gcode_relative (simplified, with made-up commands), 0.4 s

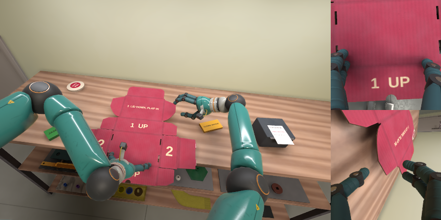R 703 -163 81, 16 85 -49, 6 49 87, 60, tips 0 -39 146, 12 38 146, -12 38 146. L 424 -28 12, 64 9 -77, 9 -100 -4, 126, tips 0 75 146, 12 -74 147, -12 -75 147. Base. Camera 169 -205 578, 70 15 -70, 26 -96 6

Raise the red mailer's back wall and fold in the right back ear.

T1 G91 G1 X3.1 Y0.6 Z0.0 A1.1 B0.7 C-0.2 S60.0
T2 G91 G1 X0.2 Y-0.5 Z0.1
